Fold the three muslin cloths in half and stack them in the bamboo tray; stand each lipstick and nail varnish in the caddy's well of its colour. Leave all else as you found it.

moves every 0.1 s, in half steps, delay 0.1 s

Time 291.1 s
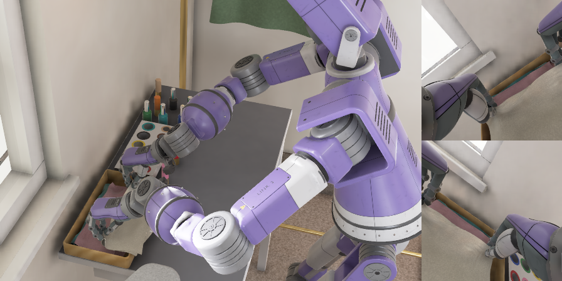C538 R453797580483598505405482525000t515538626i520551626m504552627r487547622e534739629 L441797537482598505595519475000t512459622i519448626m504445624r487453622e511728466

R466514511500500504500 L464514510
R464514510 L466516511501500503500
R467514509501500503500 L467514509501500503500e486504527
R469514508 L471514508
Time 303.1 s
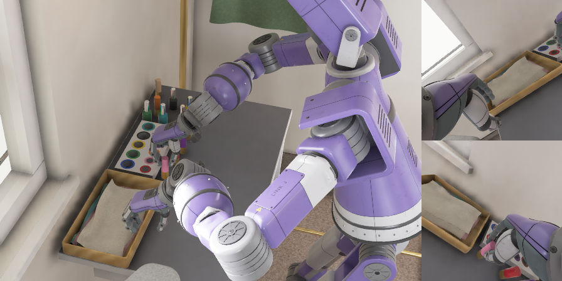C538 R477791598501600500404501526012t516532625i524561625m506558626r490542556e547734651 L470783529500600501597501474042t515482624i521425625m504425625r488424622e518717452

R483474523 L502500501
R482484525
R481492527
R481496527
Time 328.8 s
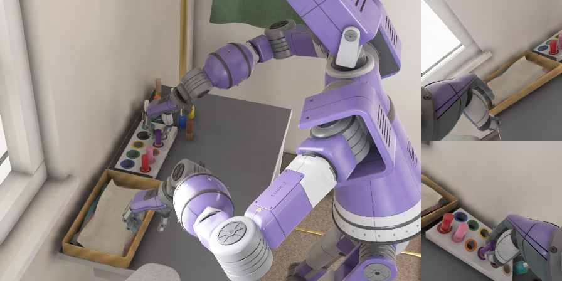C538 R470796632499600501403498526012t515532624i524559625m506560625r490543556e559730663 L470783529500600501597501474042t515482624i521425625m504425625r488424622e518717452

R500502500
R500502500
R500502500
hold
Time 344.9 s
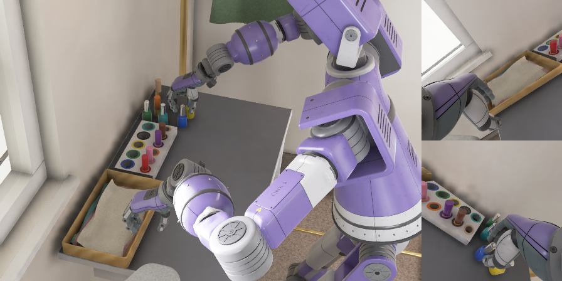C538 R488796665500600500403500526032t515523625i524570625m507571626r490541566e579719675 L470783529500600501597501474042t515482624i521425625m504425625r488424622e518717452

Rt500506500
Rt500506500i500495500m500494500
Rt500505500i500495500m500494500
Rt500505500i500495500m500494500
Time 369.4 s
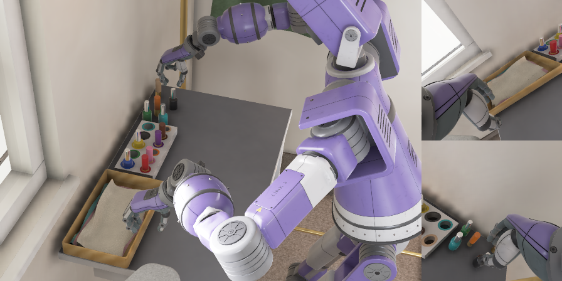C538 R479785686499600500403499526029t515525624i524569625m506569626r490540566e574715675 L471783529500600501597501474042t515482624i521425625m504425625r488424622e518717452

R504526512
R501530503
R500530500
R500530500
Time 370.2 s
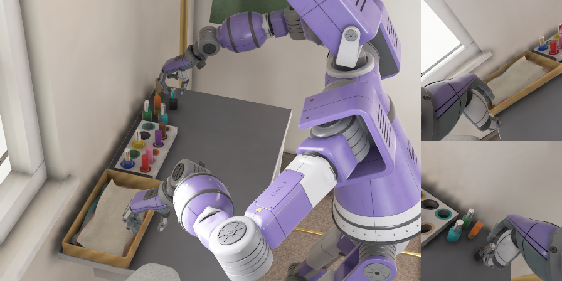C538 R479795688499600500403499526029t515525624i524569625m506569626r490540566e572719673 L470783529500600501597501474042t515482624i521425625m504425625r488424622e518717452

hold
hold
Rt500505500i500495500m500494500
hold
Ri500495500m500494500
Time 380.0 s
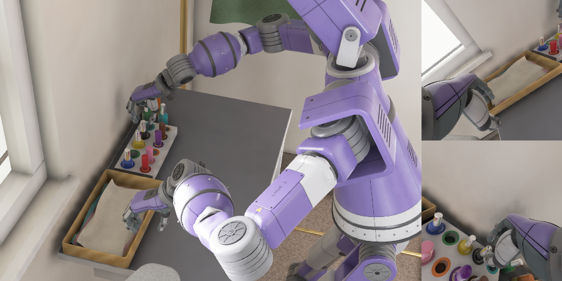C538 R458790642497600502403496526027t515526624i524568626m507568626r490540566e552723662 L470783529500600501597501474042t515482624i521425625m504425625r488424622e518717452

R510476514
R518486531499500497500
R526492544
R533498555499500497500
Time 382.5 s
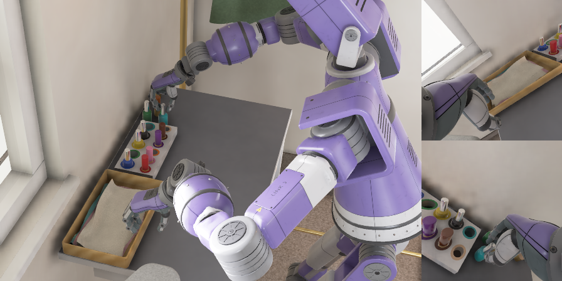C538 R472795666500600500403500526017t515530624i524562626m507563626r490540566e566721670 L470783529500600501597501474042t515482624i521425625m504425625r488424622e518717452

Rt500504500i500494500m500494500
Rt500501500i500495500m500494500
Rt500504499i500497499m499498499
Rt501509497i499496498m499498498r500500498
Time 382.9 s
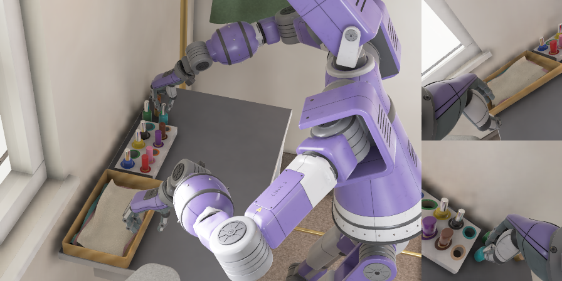C538 R472795666500600500403500526009t515532625i524556626m507556626r490540566e566721670 L470783529500600501597501474042t515482624i521425625m504425625r488424622e518717452

Rt501514495i499496497m499497497r500500497
Rm500496497
Rt501511497i498493498m500494498r500500497
Ri498492498m500494498r500500497
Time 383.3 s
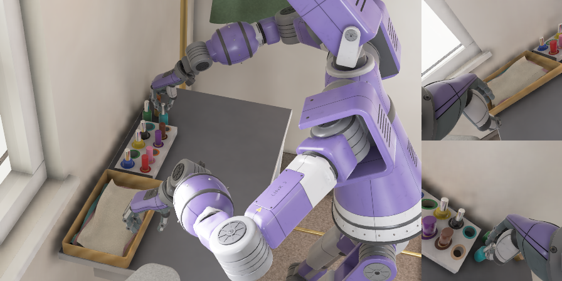C538 R472795666500600500403500526007t515535624i524557625m506557625r490540563e566721670 L470783529500600501597501474042t515482624i521425625m504425625r488424622e518717452

hold
Rr500500497
R500498500
R500494500
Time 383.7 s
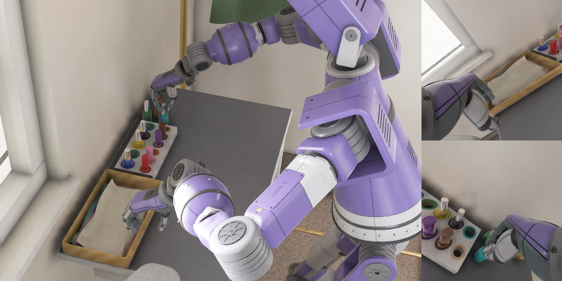C538 R472795666500600500403500526007t515534624i524556626m506556625r490540560e566721670 L470783529500600501597501474042t515482624i521425625m504425625r488424622e518717452

R500488500r500501498
R500480500
R500474500
R500470500r500501499
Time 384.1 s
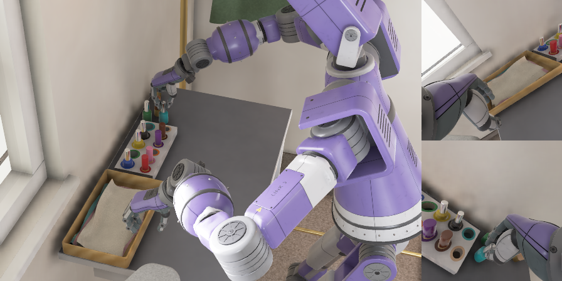C538 R472793666500600500403500526007t515534624i524556626m506556625r490541557e566720671 L470783529500600501597501474042t515482624i521425625m504425625r488424622e518717452

R499470497
R494470493
R486472486r500501499
R479478477e476490495
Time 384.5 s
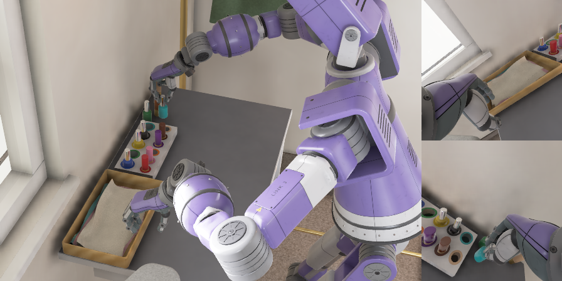C538 R471786665500600500403500526007t515534624i524556626m506556625r490542556e567718672 L470783529500600501597501474042t515482624i521425625m504425625r488424622e518717452

R472486468
R466492461
R467498464
R469500465
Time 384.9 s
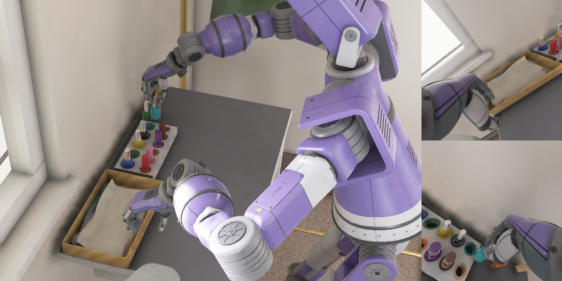C538 R465784659500600500403500526007t515534624i524556626m506556625r490543556e561717670 L470783529500600501597501474042t515482624i521425625m504425625r488424622e518717452

R476504472
R484506481
R492512493
R497514497
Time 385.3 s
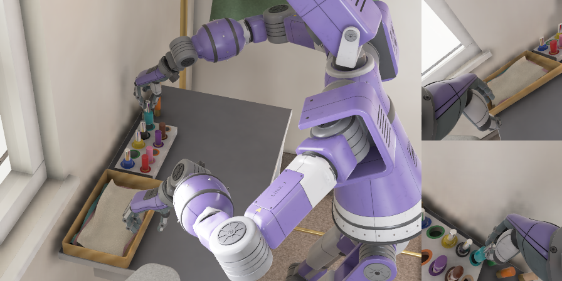C538 R461784654500600500403500526007t515534624i524556626m506556625r490543556e556719666 L470783529500600501597501474042t515482624i521425625m504425625r488424622e518717452

R500514500
R500510500
hold
hold
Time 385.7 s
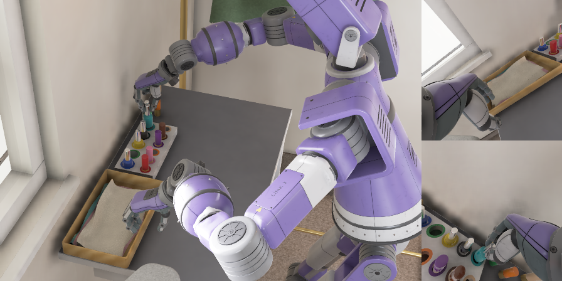C538 R461787654500600500403500526007t515534624i524556626m506556625r490543556e555720665 L470783529500600501597501474042t515482624i521425625m504425625r488424622e518717452

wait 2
R500502500
R502502501
R503504499
hold
R500504500
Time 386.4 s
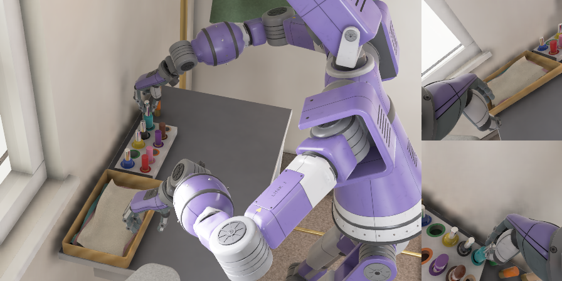C538 R461788654500600500403500526007t515534624i524556626m506556625r490543556e556721665 L470783529500600501597501474042t515482624i521425625m504425625r488424622e518717452

R500506500
R500508500
R500506500
R500506500
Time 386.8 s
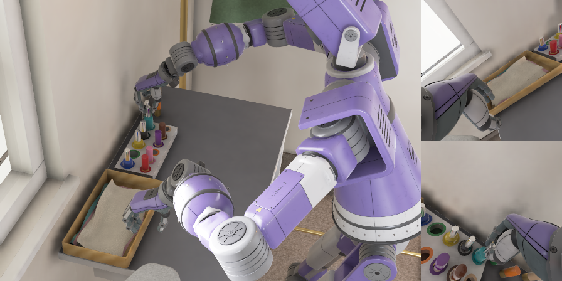C538 R461789654500600500403500526007t515534624i524556626m506556625r490543556e556721665 L470783529500600501597501474042t515482624i521425625m504425625r488424622e518717452

R500508500
R500510500
R502510501
R502510501501502503500
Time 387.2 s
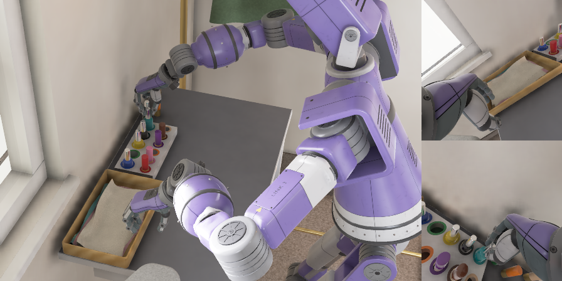C538 R461790653500600500403500526007t515534624i524556626m506556625r490543556e555722665 L470783529500600501597501474042t515482624i521425625m504425625r488424622e518717452

R500510500
R501510498
R500510500
R500508500
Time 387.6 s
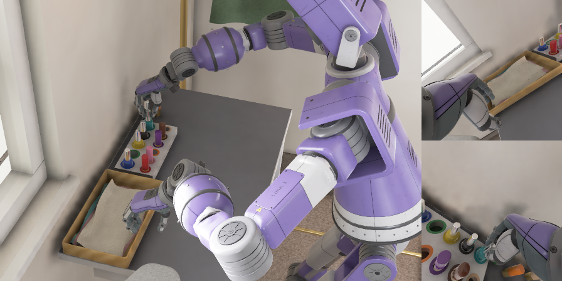C538 R461792654499600501404499526007t515534624i524556626m506556625r490543556e556723664 L470783529500600501597501474042t515482624i521425625m504425625r488424622e518717452

R500506500
hold
R500502500
R500502500
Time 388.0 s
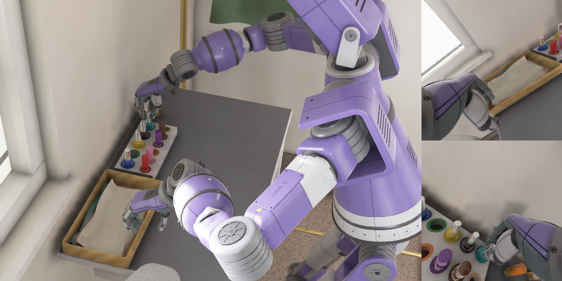C538 R461794653499600500404499526007t515534624i524556626m506556625r490543556e555724664 L470783529500600501597501474042t515482624i521425625m504425625r488424622e518717452

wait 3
R500502500t501506499i499496499m500497499
Rt500499500i500499500m500499500
Ri500501500m500501500
Rt500499500i500502500m500502500
Rt500498500i500503500m500503500
Rt500497500i500503500m500503500
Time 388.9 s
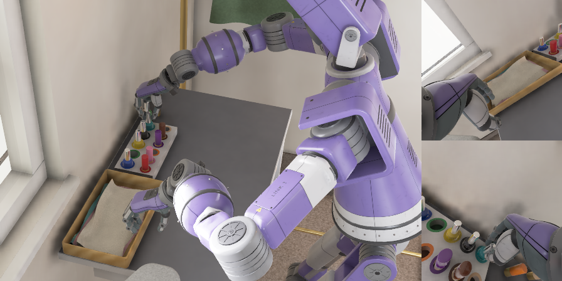C538 R461794653499600500404499526010t515532624i524558626m506558626r490543556e555724664 L470783529500600501597501474042t515482624i521425625m504425625r488424622e518717452

Rt500492500i500510500m500510500r500499504
Rt500494500r500499505
Rt501497500m500506500r500499505
Rr500499505
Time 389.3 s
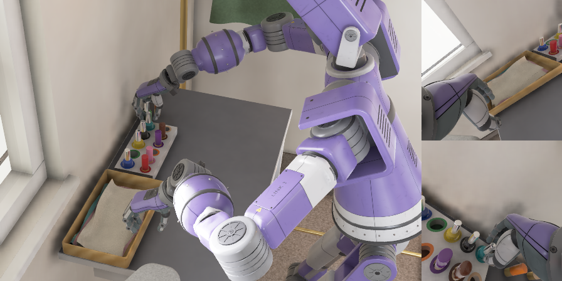C538 R461794653499600500404499526027t514526625i524567626m506567626r490542560e555724664 L470783529500600501597501474042t515482624i521425625m504425625r488424622e518717452

Rr500499505
Rr500499504
hold
hold
R500496500
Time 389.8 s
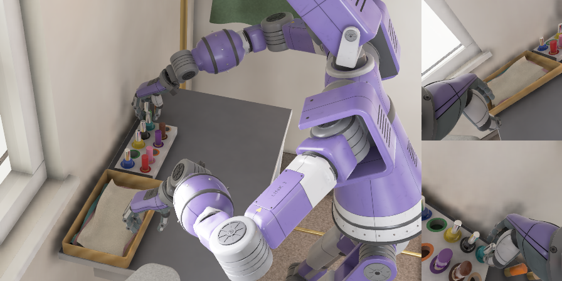C538 R461794653499600500404499526027t515526625i524568626m506568626r490541565e555724664 L470783529500600501597501474042t515482624i521425625m504425625r488424622e518717452

R500490500
R500480500
R500474500
R500470500
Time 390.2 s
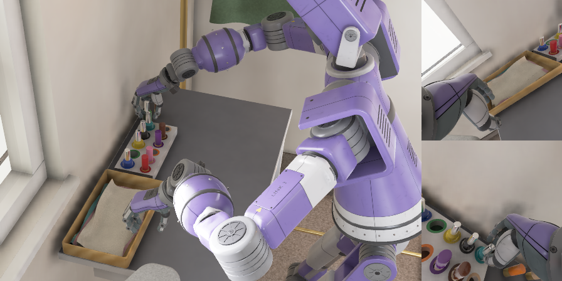C538 R461792653499600501404499526027t515526625i524568626m506568626r490540566e556723664 L470783529500600501597501474042t515482624i521425625m504425625r488424622e518717452

R501470503
R500470506499496502500e505480510
R498474516500492504500
R499484532501488509500
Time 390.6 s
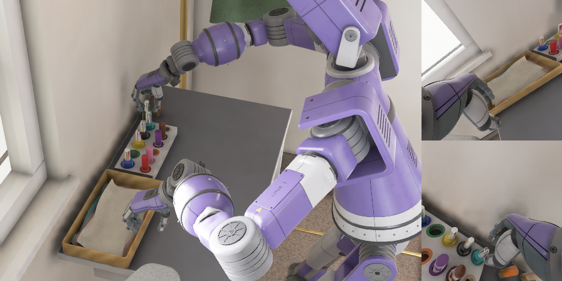C538 R461786654498600500403498526027t515526625i524568626m506568626r490540566e557720666 L470783529500600501597501474042t515482624i521425625m504425625r488424622e518717452

R499494542502484511500
R499500553501482513500
R497502552503480516500
R497508546501482513500
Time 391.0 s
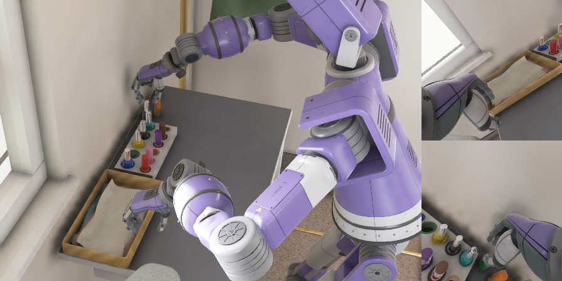C538 R460784662491600501402491515027t515526625i524568626m506568626r490540566e560718669 L470783529500600501597501474042t515482624i521425625m504425625r488424622e518717452

R497514535503486510500
R500520523502492507500
R501526509
R499530502
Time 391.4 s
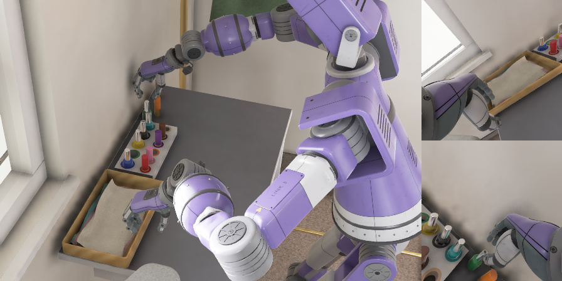C538 R460786670483599501402483505027t515526625i524568626m506568626r490540566e562719669 L470783529500600501597501474042t515482624i521425625m504425625r488424622e518717452

R498530499
R500530500
R500524500
R500518500
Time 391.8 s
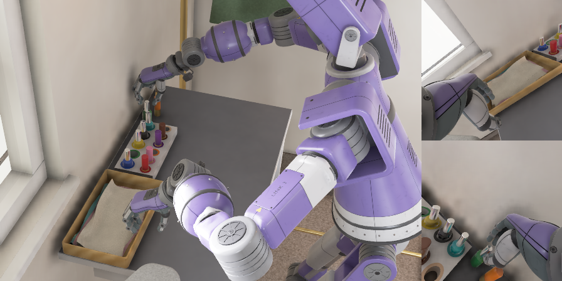C538 R460793670483599501402483505027t515526625i524568626m506568626r490540566e561722668 L470783529500600501597501474042t515482624i521425625m504425625r488424622e518717452

R500512500
hold
R500502500
hold
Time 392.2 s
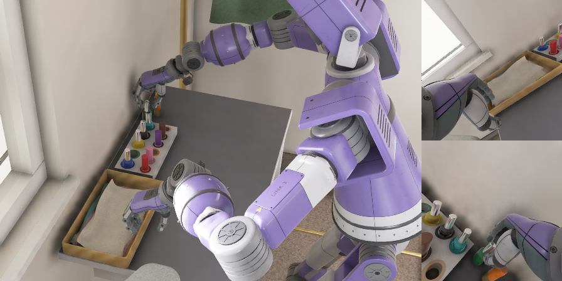C538 R460795670483599501402483505027t515526625i524568626m506568626r490540566e560723667 L470783529500600501597501474042t515482624i521425625m504425625r488424622e518717452

hold
Rt500503500i500494500m500496500
Rt500505500i500492500m500494500
Rt500505500i500492499m500494500
Rt500505500i500492499m500494500
Rt500505500i500493500m500494500
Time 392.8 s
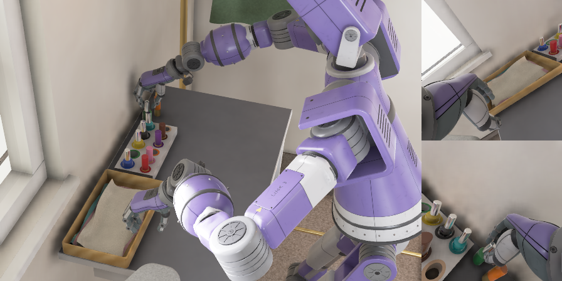C538 R460795670483599501402483505017t515530625i524561626m506563626r490540566e560723667 L470783529500600501597501474042t515482624i521425625m504425625r488424622e518717452

Rt500505500m500494500
Rt499500500i499499500m500494500
Rt500503499i499496499m500498499
Rt500508498i499494498m500497498r500500499
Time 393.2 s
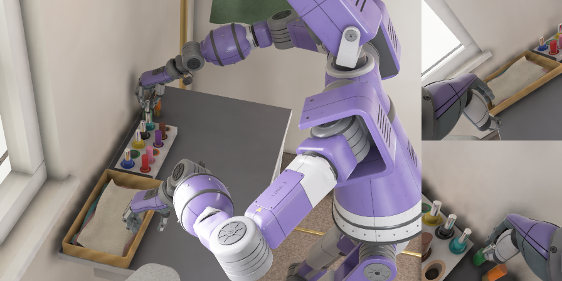C538 R460795670483598501402483505009t515532625i524556626m506557626r490540566e560723667 L470783529500600501597501474042t515482624i521425625m504425625r488424622e518717452

Rt501511497i499494498r500500497
Rm500497498
Rr500500497
Rr500500497
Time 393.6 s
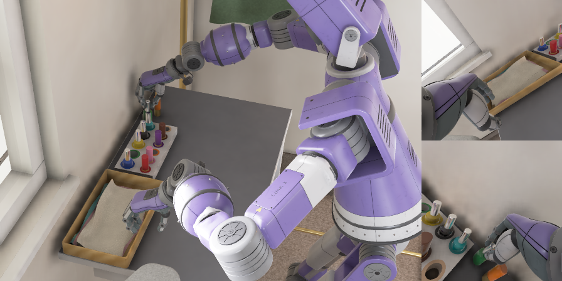C538 R460795670483599501402483505008t515533625i524555626m506557626r490540563e560723667 L470783529500600501597501474042t515482624i521425625m504425625r488424622e518717452

hold
Rm499496498r500500497
Rt501510497i498494498
R500496500r500501497
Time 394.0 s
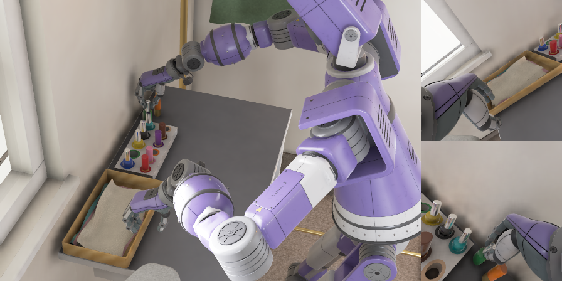C538 R460795670483599501402483505007t515534625i524556626m507557625r490540560e560723667 L470783529500600501597501474042t515482624i521425625m504425625r488424622e518717452

R500490500m500496498
R500478500
R500470500t502510497r500501499
R500462500t502511497i499493498e507476511
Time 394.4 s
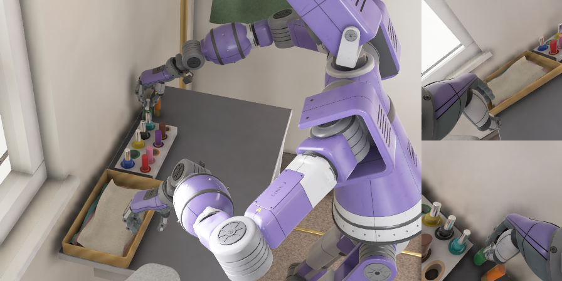C538 R460793670483599501402483505007t515534624i524556626m506557625r490541557e561723667 L470783529500600501597501474042t515482624i521425625m504425625r488424622e518717452

R500456500r500501499
R500450500
R501452498
R501450498
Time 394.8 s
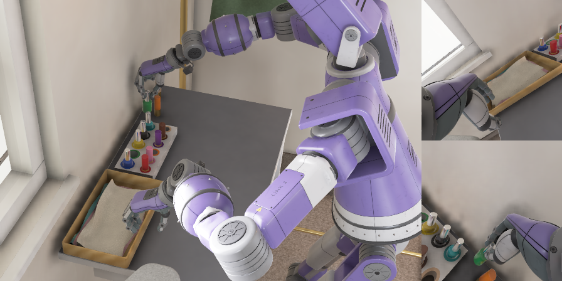C538 R460785670483598501402483505007t515534625i525555626m506557625r490543556e563718670 L470783529500600501597501474042t515482624i521425625m504425625r488424622e518717452

R498452495
R497458484
R496464471t502512496i498493497
R494474455m500495498
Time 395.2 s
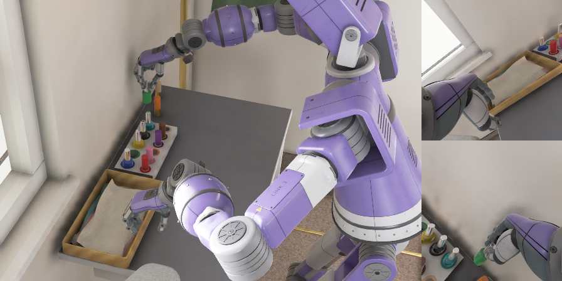C538 R460775668483598501402483505007t515534625i525555626m506557625r490543556e564714671 L470783529500600501597501474042t515482624i521425625m504425625r488424622e518717452

R492484441
R490492430
R489496421e478506490
R488500414e473508486
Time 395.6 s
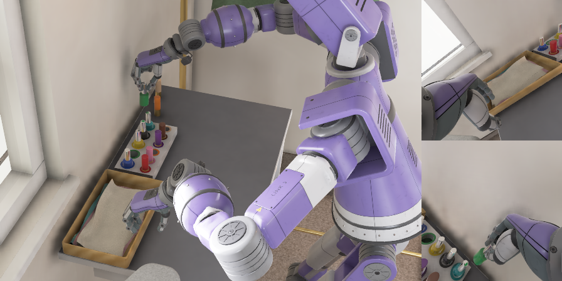C538 R458771657483598501402483505007t515534624i524555626m506556625r490543556e563714671 L470783529500600501597501474042t515482624i521425625m504425625r488424622e518717452

R487500410e468512482
R488500412e467514479
R489500417
R489502423
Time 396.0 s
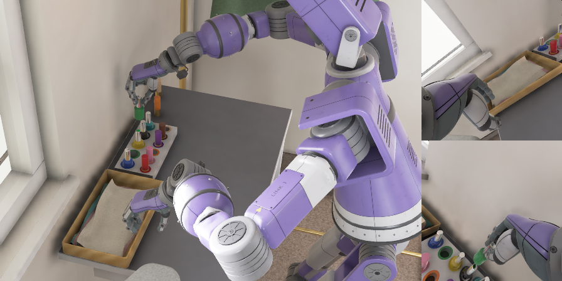C538 R456771641483599501402483505007t515534624i524555626m506556625r490543556e557717667 L470783529500600501597501474042t515482624i521425625m504425625r488424622e518717452

R490506430
R492516441
R494524455
R496532471
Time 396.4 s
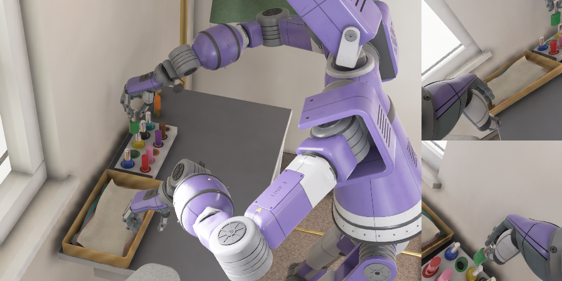C538 R454772625483599501402483505007t515534624i524555626m506556625r490543556e551720662 L470783529500600501597501474042t515482624i521425625m504425625r488424622e518717452

R499538485
R500540496
R501540498e498514493
R500536500e498510493
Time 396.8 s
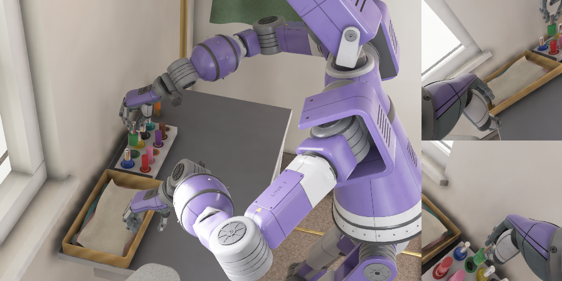C538 R453780620483599501402483505007t515534624i524555626m506556625r490543556e549725659 L470783529500600501597501474042t515482624i521425625m504425625r488424622e518717452

R500530500
R500522500
R500516500
R500506500
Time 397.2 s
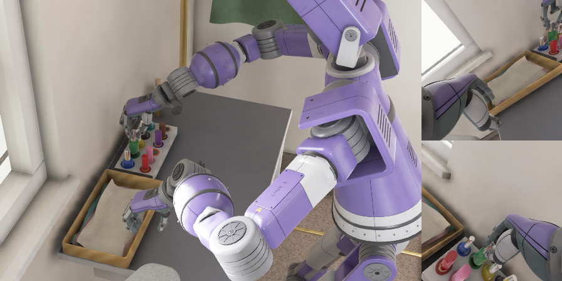C538 R453786620483599501402483505007t515534624i524555626m506556625r490543556e549727658 L470783529500600501597501474042t515482624i521425625m504425625r488424622e518717452

hold
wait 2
R500502500
R499504497
R499504497
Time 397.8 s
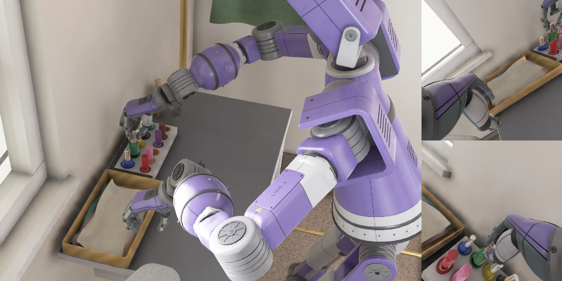C538 R453787620483599501402483505007t515534624i524555626m506556625r490543556e549728657 L470783529500600501597501474042t515482624i521425625m504425625r488424622e518717452

R499504497
R500504500
R500504500
R500504500
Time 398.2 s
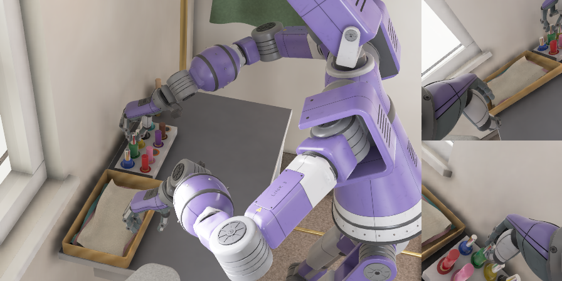C538 R453788620483599501402483505007t515534624i524555626m506556625r490543556e549728657 L470783529500600501597501474042t515482624i521425625m504425625r488424622e518717452

R500506500
R500508500
R500508500498500499500
R498510499
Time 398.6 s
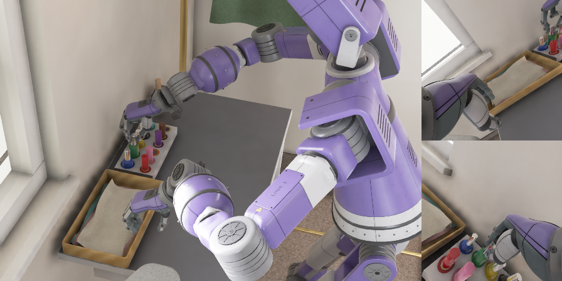C538 R453789620483599501402483505007t515534624i524555626m506556625r490543556e549729656 L470783529500600501597501474042t515482624i521425625m504425625r488424622e518717452

R497510501
R499512502499500497500
R499510502
R500510500
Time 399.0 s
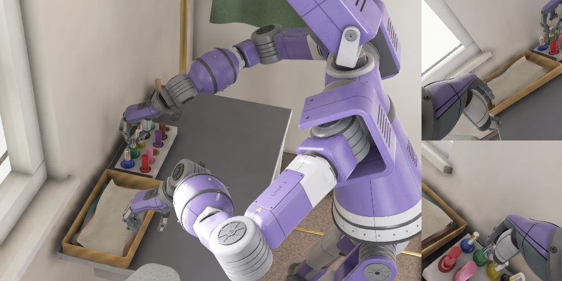C538 R453792620484599500401484505007t515534624i524555626m506556625r490543556e548730656 L470783529500600501597501474042t515482624i521425625m504425625r488424622e518717452

R500508500
R500506500
R500504500
R501504498
